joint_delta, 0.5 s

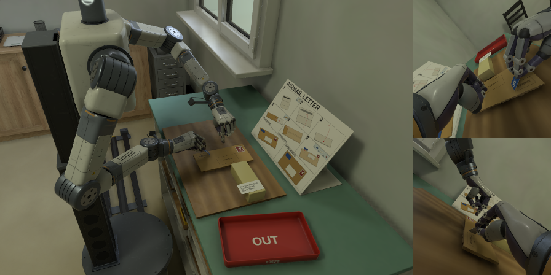R joints -30 14 -38 113 81 39 -84, 369 -70 73, 73 1 -68, 68 1 73, 0, tips 15 39 124, 24 50 125, 6 51 125, -10 42 56, -22 41 51. L joints 68 28 -107 91 -47 13 108, 467 -62 83, 4 -37 -93, -8 92 -37, 0, tips 21 -44 80, 18 -48 125, 7 -44 74, -10 -40 66, -23 -38 59. Torso joints 791. Base. Camera 58 -1005 854, 27 76 -60, 95 -32 2

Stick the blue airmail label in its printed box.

R500504493481481511524500t500508498i499496498m499496498r500500500l500500500 L508501445552491436513500t500500500i500500500m500500500r500500500l500500500 B500500500
